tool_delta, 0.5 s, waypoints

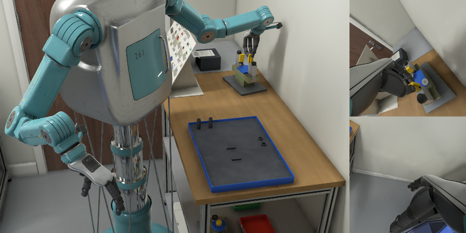R -196 795 892, 0 100 0, 86 0 -51, 96, tips 15 -12 123, 21 106 124, 4 106 125. L 349 856 1965, 1 99 -14, 45 -13 -89, 5, tips 15 -36 125, 24 -55 126, 6 -57 125. Base. Camera 1888, 0 52 85, 100 1 0

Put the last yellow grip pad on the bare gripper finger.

R500500500 L498499501500500500495t503487496i499504499m499504498
